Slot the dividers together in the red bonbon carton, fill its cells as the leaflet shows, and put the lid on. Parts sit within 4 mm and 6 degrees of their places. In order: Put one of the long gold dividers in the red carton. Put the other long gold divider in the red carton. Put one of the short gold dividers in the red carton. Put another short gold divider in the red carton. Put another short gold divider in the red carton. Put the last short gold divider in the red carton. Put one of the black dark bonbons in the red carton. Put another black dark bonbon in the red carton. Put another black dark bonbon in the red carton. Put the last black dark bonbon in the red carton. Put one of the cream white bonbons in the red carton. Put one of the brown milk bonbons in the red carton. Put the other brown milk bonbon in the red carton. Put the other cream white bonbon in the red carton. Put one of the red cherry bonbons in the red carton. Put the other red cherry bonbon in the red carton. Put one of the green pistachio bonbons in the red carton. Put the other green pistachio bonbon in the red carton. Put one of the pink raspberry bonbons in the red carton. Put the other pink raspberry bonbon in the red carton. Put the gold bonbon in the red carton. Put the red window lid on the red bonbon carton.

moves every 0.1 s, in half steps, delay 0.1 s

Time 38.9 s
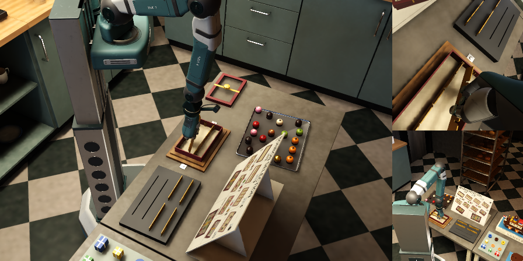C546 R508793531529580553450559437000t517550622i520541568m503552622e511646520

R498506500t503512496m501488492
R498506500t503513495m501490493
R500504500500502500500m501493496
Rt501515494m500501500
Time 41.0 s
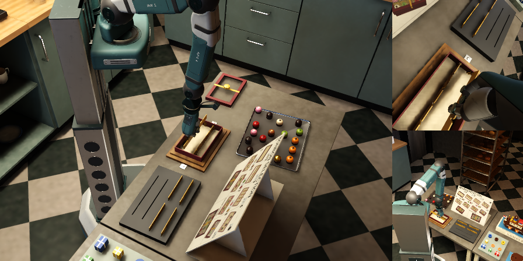C546 R508789531530580552449559438000t519551623i521542567m505547619e510642521

hold
hold
R498500500500498498500
R498502502498496496500
R498504502498496496500
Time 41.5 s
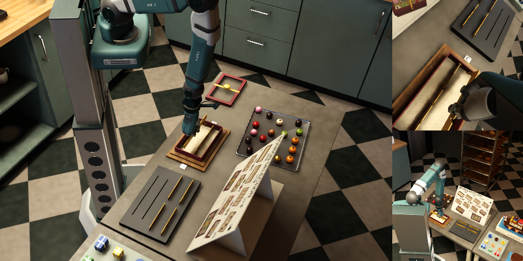C546 R508789531530580552450559437000t519551623i521542567m505547619e509642521

R500508500
R500510498
R500510498
hold
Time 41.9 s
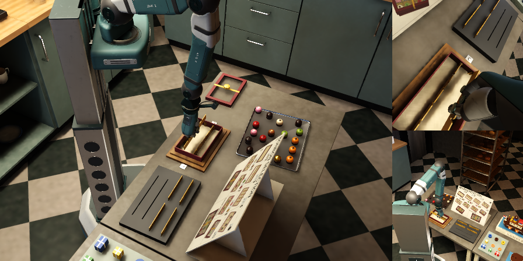C546 R508791531530580552452560436000t519551623i521542567m505547619e510644521

hold
hold
R500506502
R500514502
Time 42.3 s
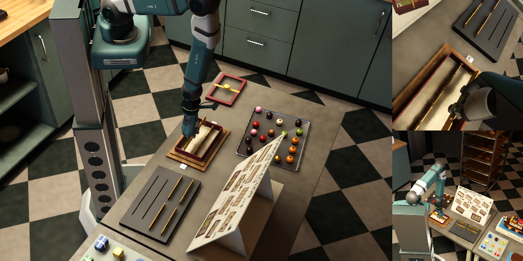C546 R508792531531580552452560436000t519551623i521542567m505547619e510644521

R500518502500498500500
R502518500
R500518500
R500516500
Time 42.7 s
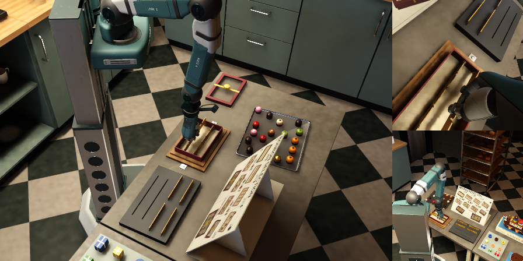C546 R508795531530580552453560435000t519551623i521542567m505547619e511648520

R500510500
hold
hold
hold
R500504500
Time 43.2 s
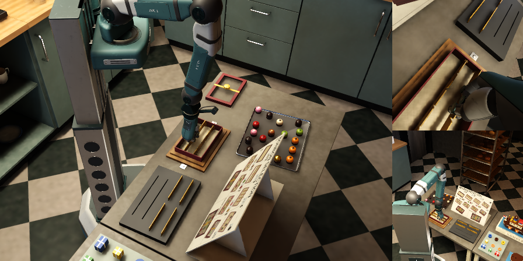C546 R508797532530580552452560435000t519551623i521542567m505547619e512650520

R500510500
R500512500
R500510500
R500506500
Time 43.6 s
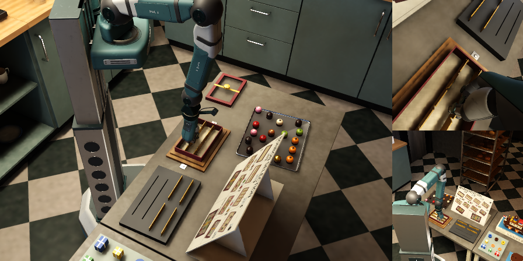C546 R508799532530580552452560435000t519551623i521542567m505548619e512652520

hold
hold
Rt502501498i499496500m499501501
Rt507495498
Rt507495499m499502502
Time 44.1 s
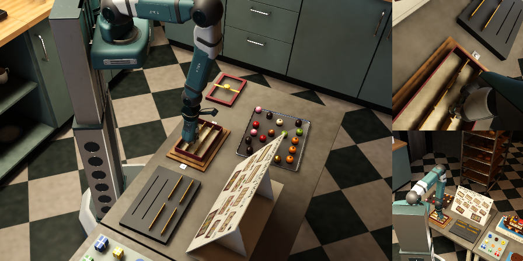C546 R508800532530580552452560435000t519550623i521542567m505548619e513653520

Rt507496499i500497501
Rt506498500i500499501m501500500
hold
hold
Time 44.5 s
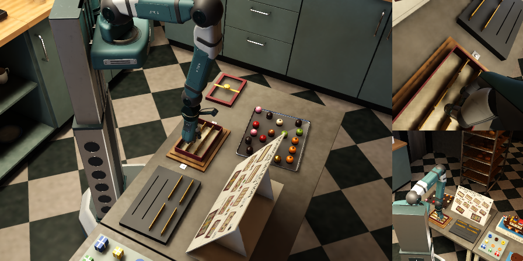C546 R508800532530580552452560435000t528545621i520538568m504549621e513653520

Rm500499499
hold
hold
R498488502
R494472501
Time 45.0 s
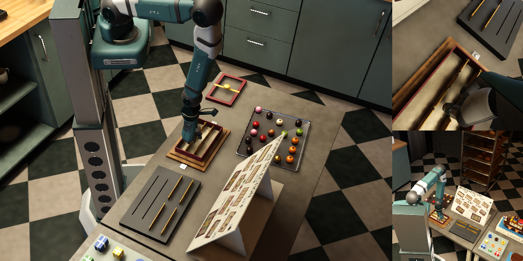C546 R508800532530580552452560435000t530545621i520538569m505548620e513653520

R493452491
R490440477500502500500
R481460446500504498500
R472490417500504498500
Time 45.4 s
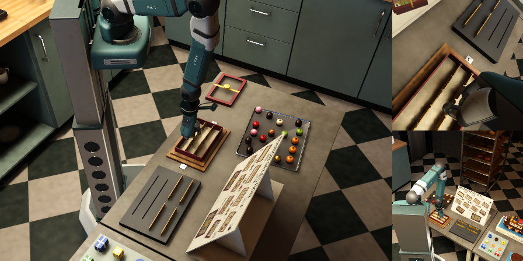C546 R507792530530580552452560435000t530545621i520538569m505548620e509643519

R469506403500502498500
R467510403500500498500
R469510405498498498500
R469508405498496498500
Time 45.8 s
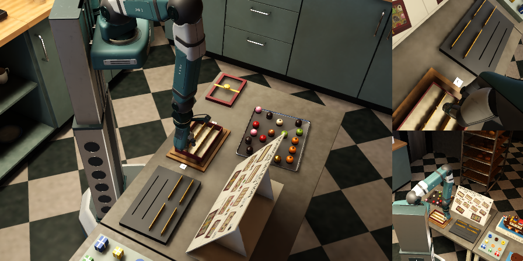C546 R500790510533579551452561437000t530545621i520538569m505548620e495642503

R469508403498494498500
R469508403496494498500
R471508405496492498500
R472508409498488498500
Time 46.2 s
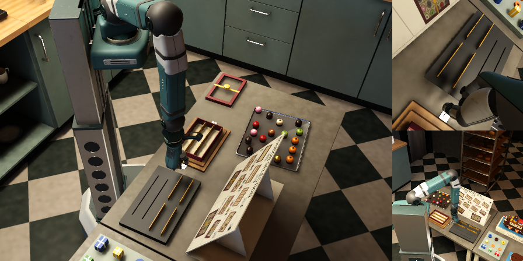C546 R494792489532579551456561434000t530545621i520538569m505548620e482645491

R479506428498490500500
R484504452498492500500
R492500477
hold
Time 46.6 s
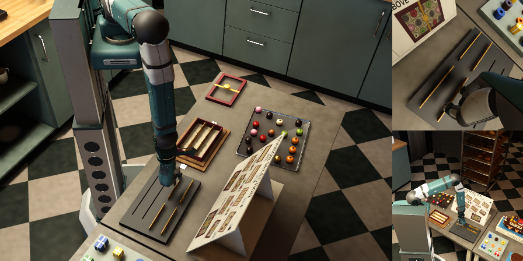C546 R489793474530580553460560431000t530545621i520538569m505548620e473648486

hold
hold
R504520500
R508536501
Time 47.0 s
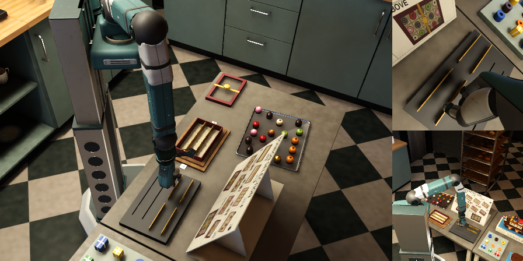C546 R489793472529580553462560430000t530545621i520538569m505548620e473648486

R508536499
R508526497
hold
R502504500
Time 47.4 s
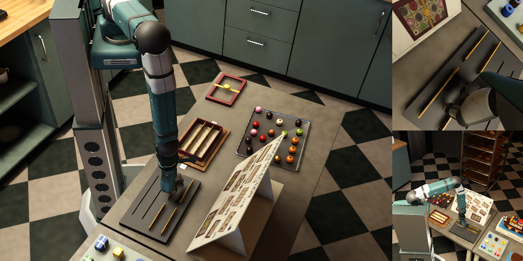C546 R490800472529580553462560430000t530545621i520538569m505548620e475654484

hold
hold
Rt488505498
Rt487506498
hold
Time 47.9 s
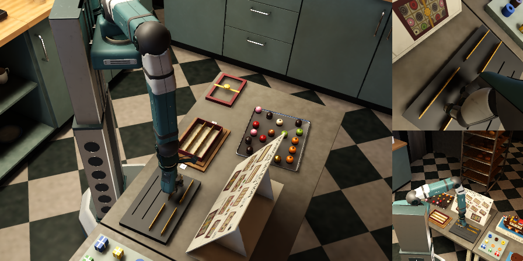C546 R490800472529580553462560430000t524547621i520538569m505548620e475655484

hold
Rt496505499
Rt494507499
Rt494509498
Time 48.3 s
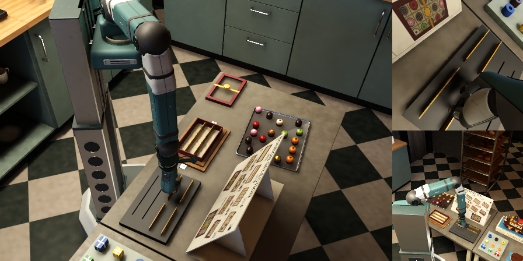C546 R490800472529580553462560430000t519549621i520538569m505548620e475655484

Rt493509497m499499500
R498500500t493509496
R498502500500500500500t492509496m500498499
hold
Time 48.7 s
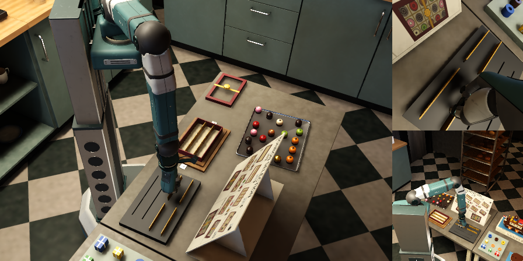C546 R490800472529580553462560430000t517550622i520540569m504548620e475655484

hold
R500488502
R500470502t499508497m501500500
R501444506500498500500m501499499
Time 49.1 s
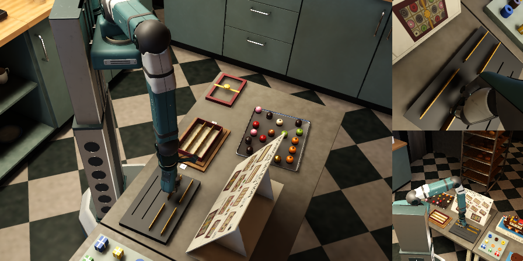C546 R490798472529580553461560430000t517550622i520540569m504549620e475654484

R505430514500492500500t500507497
R516448540498480500500m501498497
R526478563498468500500m500497497
R531494573498462500500t498507497
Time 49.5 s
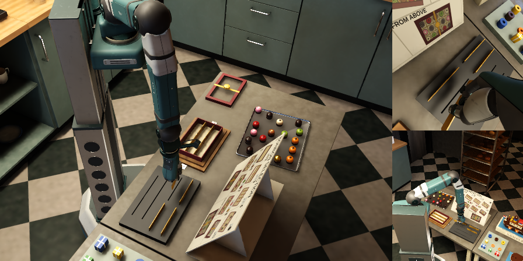C546 R492787478524580554469559426000t519550622i520540569m505549620e476642489

R529498573498460500500
R526500569498460500500
R526500567498462500500
R528500567498462500500
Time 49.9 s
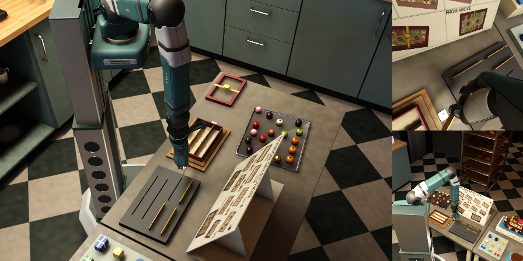C546 R497787492510581558490558419000t518550622i520540569m505549619e484640495

R528500567498462500500
R526500565498462500500
R524500565498462500500
R526500563498462498500
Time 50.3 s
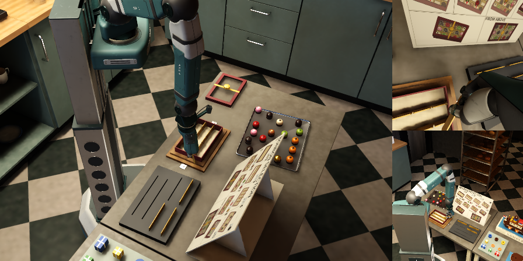C546 R503787508492582556517557420000t518550622i520540569m505549619e494639503

R524500563498462500500
R524500561498462500500
R524500561498460498500
R525498559498462498500
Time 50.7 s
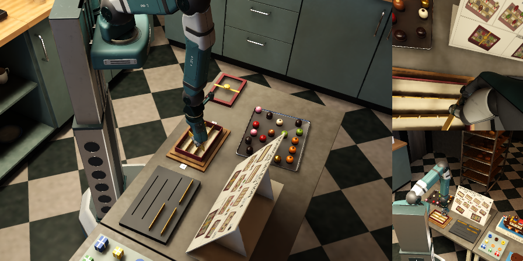C546 R507787521476583551540556427000t518550622i520540569m505549619e503639513

R523498558498462500500
R522500560498462500500
R522500560498462498500
R523500558498462498500
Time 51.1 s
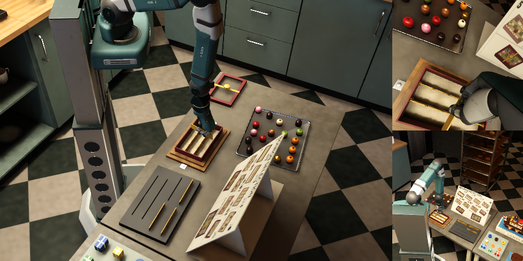C546 R511787533464584540560554441000t518550622i520540569m505549619e510639524

R519500556498464498500
R514508543498474500500
R510514527500484500500
R505510513500492500500
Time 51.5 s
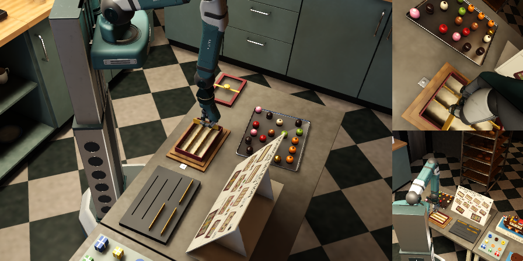C546 R514788543456585530572553455000t518550622i520540569m505549619e515640535

hold
R502500502
hold
hold
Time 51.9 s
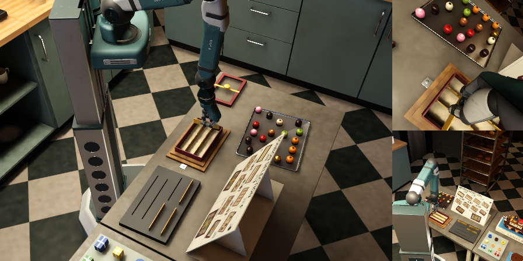C546 R515789543456585529573553457000t518550622i520540569m505549619e516641537

hold
R500506500500508498500
R500514498500516496500
R500514498500512496500
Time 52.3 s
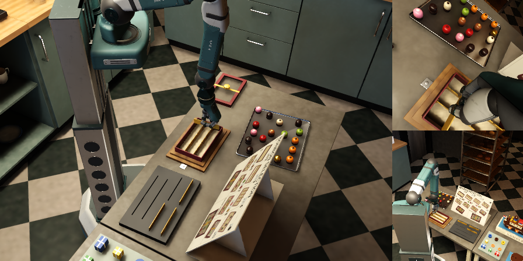C546 R515790544458585531572552454000t518550622i520540569m505549619e516641537

R498510500
R498506502500502500500
R496506502
R496506502
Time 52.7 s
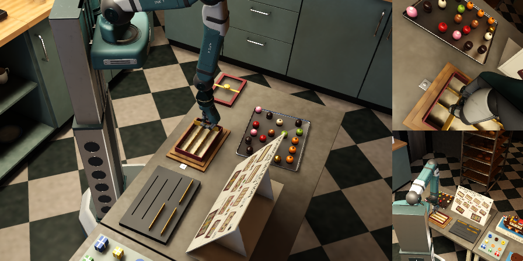C546 R515792544460586533571552451000t518550622i520540569m505549619e517644537

R498506500
R500506500502500504500
R502508500503500508500
R504508498503500510500
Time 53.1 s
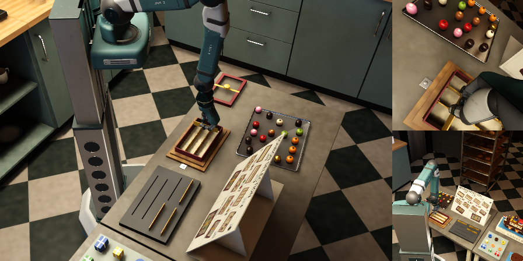C546 R514793544458584533569554452000t518550622i520540569m505549619e517645536

R504508496503500510500
R502510496
R500512498502500504500
hold
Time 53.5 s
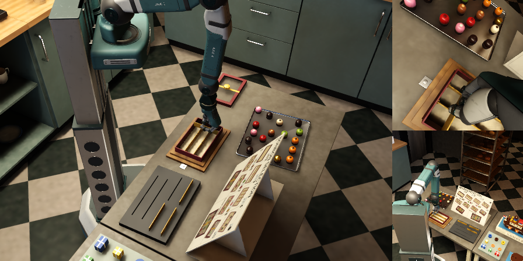C546 R515795543453581535566558453000t518550622i520540569m505548619e518647536

hold
hold
hold
Rt508497499m499499501
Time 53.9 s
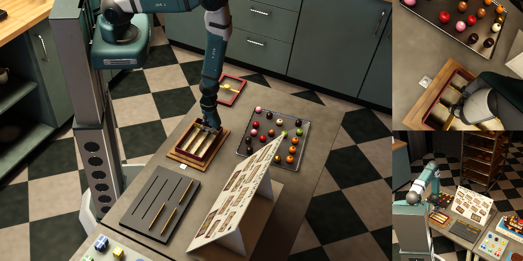C546 R515796543452581535565559453000t518550622i520540569m505548619e518648536

Rt507495498m499499502
Rt506494499m499498502
Rt506498500m500500501
Rt506501501m501500500
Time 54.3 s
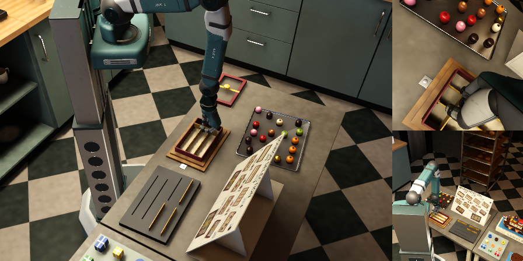C546 R515796543452581535565559453000t525545620i520538569m504547621e518648536

Rm501501499
hold
hold
Rt500501500
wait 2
Rt487504499
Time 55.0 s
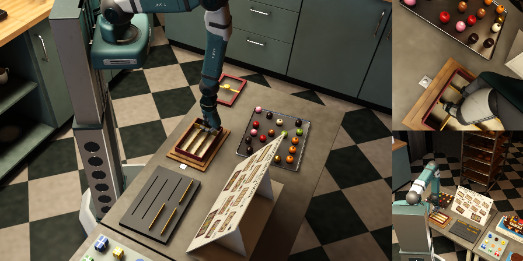C546 R515796543452581535565559453000t531546621i520538569m505548620e518648536

hold
hold
hold
Rt496505498
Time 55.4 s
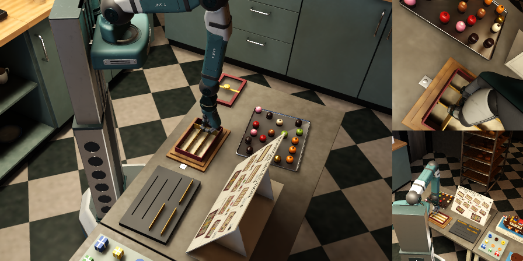C546 R515796543452581535565559453000t520548621i520538569m505548620e518648536

Rt494507496m499500499
Rt493509495
Rt492509495m499501499
R500500498t493509496m500501500
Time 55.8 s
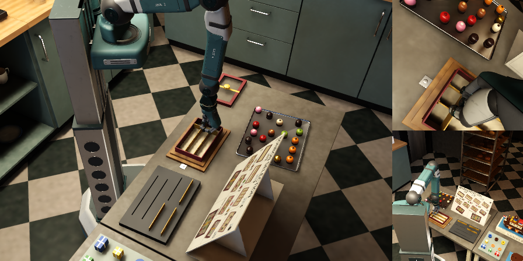C546 R515796544452581535565559453000t517550620i520538568m504548619e518648536

Rm501500501
hold
hold
Rt501501499
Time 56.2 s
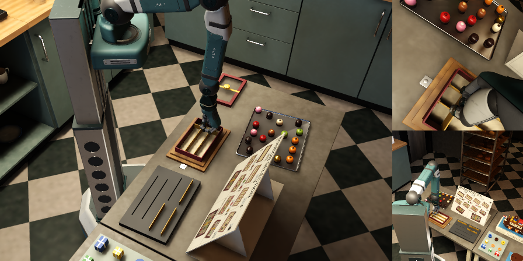C546 R515796544452581535565559453000t517550620i520539569m504549620e518648536

Rm500499500
hold
Rt499502499m500499500
Rt497503499
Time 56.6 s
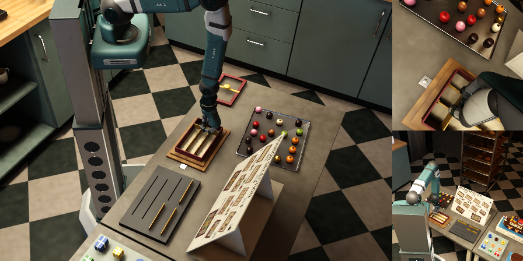C546 R515796543452581535565559453000t519549620i520538568m505548620e518648536

Rt496504499
Rt505499501m500501500
Rt508498501
Rm500502500
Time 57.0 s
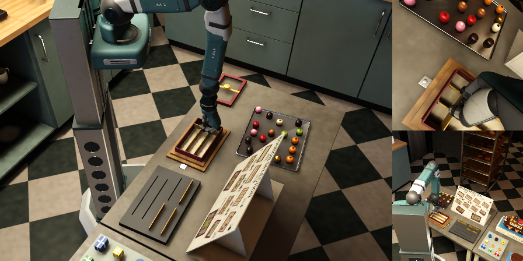C546 R515796543453581535565559453000t519549621i520538569m505548620e518648536

Rt507500500
Rt507501499
hold
Rt503501499m500499500
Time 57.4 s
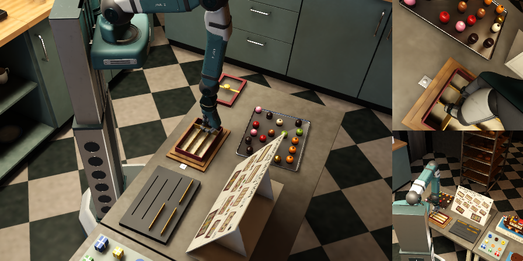C546 R515796543452581535565559453000t528546622i520538569m505549620e518648536

hold
Rm500498501
Rm500498500
Rm500499500
hold
Rm500501500
Rt488504499
Rt487504499
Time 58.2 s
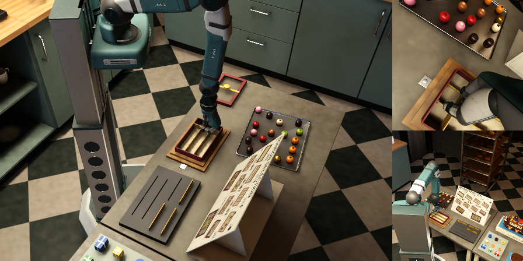C546 R515796543452581535565559453000t531547621i520538569m505547620e518648536

hold
hold
Rt496504499
Rt495506497
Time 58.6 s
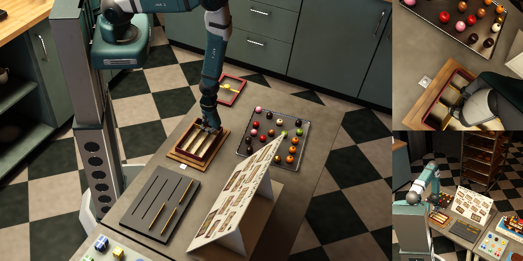C546 R515796543452581535565559453000t519548621i520538569m505548620e518648536

Rt494508496m500501499
Rt493508496
Rt493508496
Rt493508496
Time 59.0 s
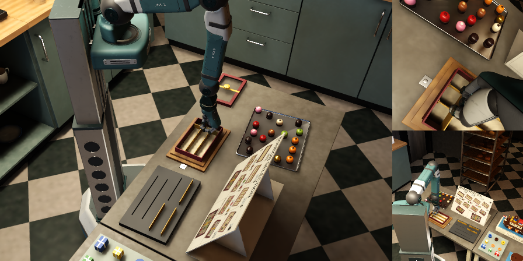C546 R515796543452581535565559453000t518550620i520539568m504549619e518648536

hold
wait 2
R502500500
hold
hold
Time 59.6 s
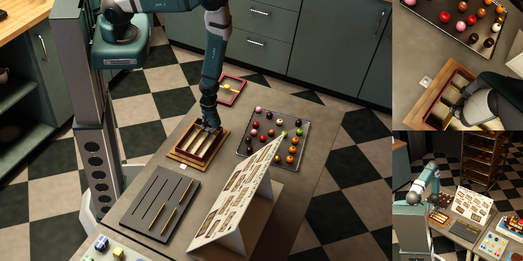C546 R515796544452581535565559453000t517550620i520539568m504549619e518648536

Rt507497501m500499501
Rt509496502m500498502
Rt509495502m501496501
R500500500500498500500t508498501m501498501
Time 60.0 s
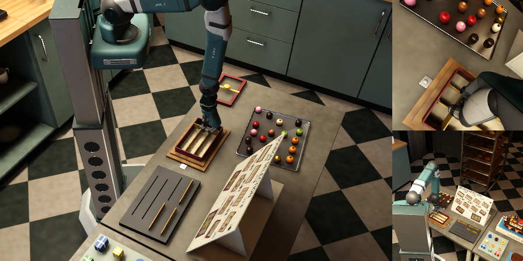C546 R515796544453581535565559453000t521548621i520539569m504548620e518648536

R500500502t507501499
Rm500501499
Rt502502499m499503499
Rm499506500
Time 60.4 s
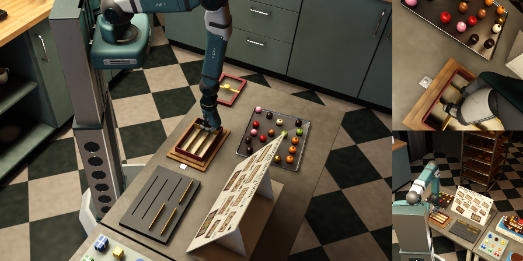C546 R515796544452581535566559453000t530546622i520538569m505546621e518648536

Rm498507500
Rm499501500
Rm500497500
Rm501494500
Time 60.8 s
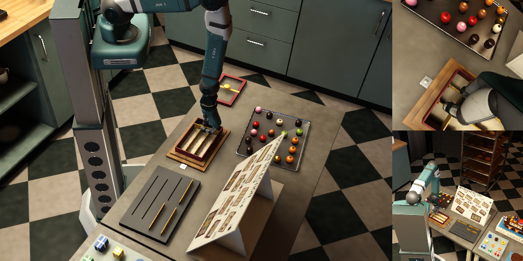C546 R515796544452581535566559453000t531546622i520538569m504552620e518648536

R500498498m501497500
R498488498500502500500
R495474491500504500500m500501500
R486466475500512500500
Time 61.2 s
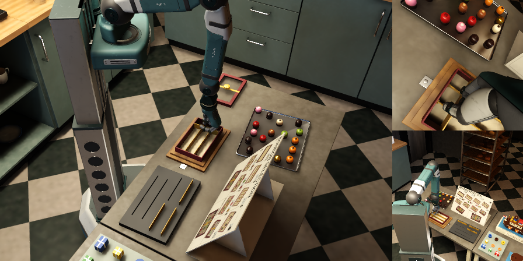C546 R515795543452581535566559453000t531546622i520538569m505547620e518647536

R480466456500522500500
R475480441500530500500
R470496433500534500500
R468502431500536500500
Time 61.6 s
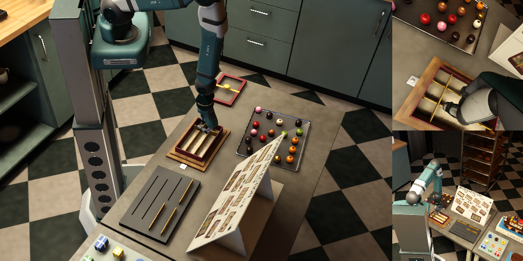C546 R511788535458581541558559444000t531546622i520538569m505548620e512641528

R468504429500536502500
R469504427500536500500
R467504427500536500500
R465504426500536500500
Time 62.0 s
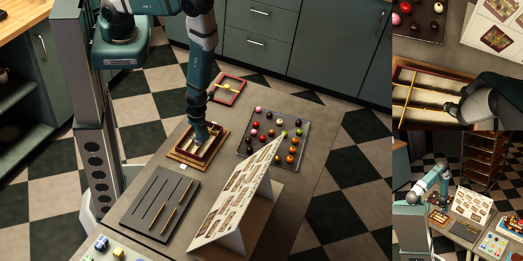C546 R505789520471581551541559430000t531546622i520538569m505548620e504642513

R465504424500536500500
R465504422500536500500
R463504420502536500500
R462504416500536500500
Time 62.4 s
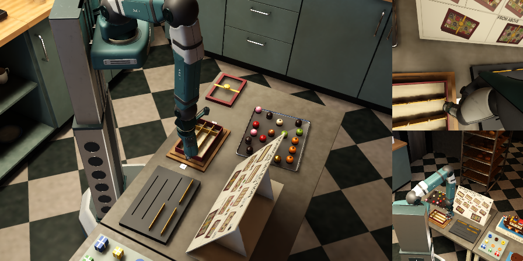C546 R499790506484581557523559423000t531546622i520538569m505548620e493643500

R460504414500536500500
R458504410500536500500
R458504408500536500500
R457504406500534500500
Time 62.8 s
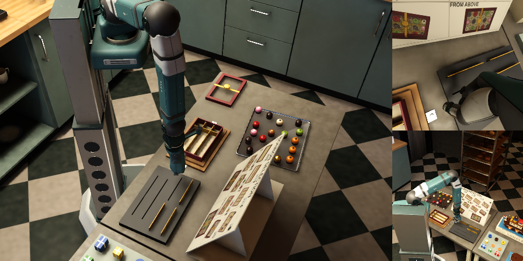C546 R491791485502580560498560420000t531546622i520538569m505548620e479645490

R457504404500534500500
R457506404500532500500
R457506404500530500500
R457504406498528500500
